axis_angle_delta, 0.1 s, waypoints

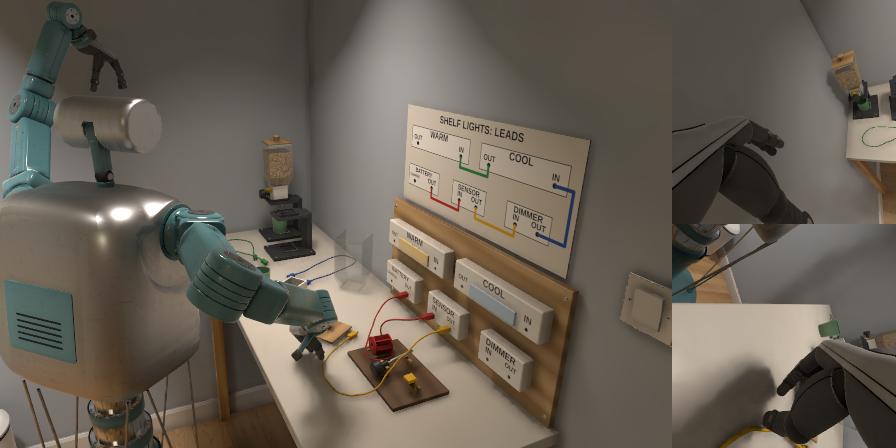R 184 -449 19, 37 -22 -90, 51 86 0, 12, tips 15 28 124, 15 67 125, 6 44 71. L 480 342 585, 0 0 -100, -100 0 0, 96, tips 15 12 123, 21 -106 124, 4 -106 125. Base. Camera -744 -841 706, 88 32 -34, 34 -94 0

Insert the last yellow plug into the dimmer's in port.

right position: 1.2 -0.7 2.5; rotation: -0.08 0.20 0.98 0.5; gripper: 1.4; thumb: 0.0 -0.1 0.0; index: -0.1 0.0 0.0; middle: 0.0 0.0 0.3
left position: 0.0 0.1 0.0; rotation: 0.96 -0.24 -0.15 0.2
base: 0.0 0.0 0.0
